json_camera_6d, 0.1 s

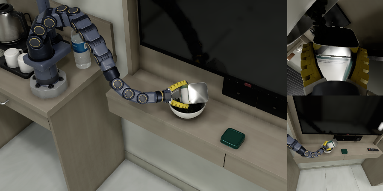R 160 -4 1620, 97 -8 23, -9 -100 2, 64. Camera 1226, -4 -74 -67
{"arm": {"position": [0.160, -0.004, 1.620], "rotation": [-0.223, 0.040, 0.974, -0.086, -0.996, 0.021], "gripper": 0.064}}

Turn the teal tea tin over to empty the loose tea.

{"arm": {"position": [0.159, -0.005, 1.627], "rotation": [-0.208, 0.186, 0.960, -0.114, -0.980, 0.166], "gripper": 0.054}}
